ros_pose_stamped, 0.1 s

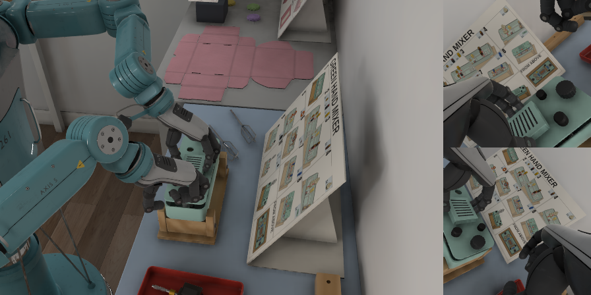R 528 -245 168, 0 0 -100, 97 26 0, 26, tips 16 19 107, 16 76 108, 6 43 74. L 550 -85 129, 2 -4 -100, -99 16 -3, 41, tips 14 -19 124, 25 -75 126, 5 -75 125. Base. Camera 603 -784 768, 1 76 -65, 100 -2 -1
right_pose: {position: {x: 0.5283, y: -0.2450, z: 0.1683}, orientation: {x: -0.608, y: -0.794, z: 0.000, w: 0.002}}
right_gripper: {position: 0.0258}
right_thumb: {thumb_x: 0.0164, thumb_y: 0.0186, thumb_z: 0.1068}
right_index: {index_x: 0.0161, index_y: 0.0756, index_z: 0.1081}
right_middle: {middle_x: 0.0059, middle_y: 0.0432, middle_z: 0.0737}
left_pose: {position: {x: 0.5505, y: -0.0855, z: 0.1288}, orientation: {x: 0.649, y: -0.760, z: 0.022, w: 0.005}}
left_gripper: {position: 0.0414}
left_thumb: {thumb_x: 0.0144, thumb_y: -0.0190, thumb_z: 0.1239}
left_index: {index_x: 0.0250, index_y: -0.0753, index_z: 0.1257}
left_middle: {middle_x: 0.0046, middle_y: -0.0754, middle_z: 0.1254}
base: {forward: 0.0000, left: 0.0000, turn_left: 0.000}

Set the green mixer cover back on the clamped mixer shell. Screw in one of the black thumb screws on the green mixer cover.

right_pose: {position: {x: 0.5284, y: -0.2449, z: 0.1682}, orientation: {x: -0.608, y: -0.794, z: 0.000, w: 0.002}}
right_gripper: {position: 0.0264}
right_thumb: {thumb_x: 0.0159, thumb_y: 0.0178, thumb_z: 0.1068}
right_index: {index_x: 0.0158, index_y: 0.0756, index_z: 0.1080}
right_middle: {middle_x: 0.0059, middle_y: 0.0432, middle_z: 0.0738}
left_pose: {position: {x: 0.5505, y: -0.0849, z: 0.1266}, orientation: {x: 0.649, y: -0.760, z: 0.022, w: 0.005}}
left_gripper: {position: 0.0268}
left_thumb: {thumb_x: 0.0176, thumb_y: -0.0579, thumb_z: 0.1093}
left_index: {index_x: 0.0231, index_y: -0.0564, index_z: 0.1215}
left_middle: {middle_x: 0.0045, middle_y: -0.0554, middle_z: 0.1185}
base: {forward: -0.0001, left: 0.0000, turn_left: 0.000}
